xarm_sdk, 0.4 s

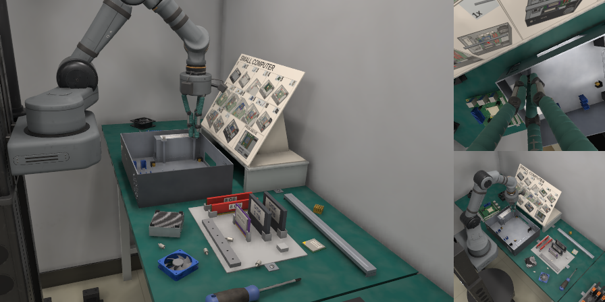R 468 140 101, 0 1 -100, 30 -95 -1, 8. Base. Camera 104 -1002 491, 37 86 -35, 93 -37 5
arm.set_servo_cartesian([468.4, 139.9, 101.0, -179.7, -0.3, 17.5])
arm.set_gripper_position(53)
base.move(0.0, 0.0, 0.0)

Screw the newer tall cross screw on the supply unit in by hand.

arm.set_servo_cartesian([468.8, 139.8, 101.0, -180.0, -0.4, 64.6])
arm.set_gripper_position(87)
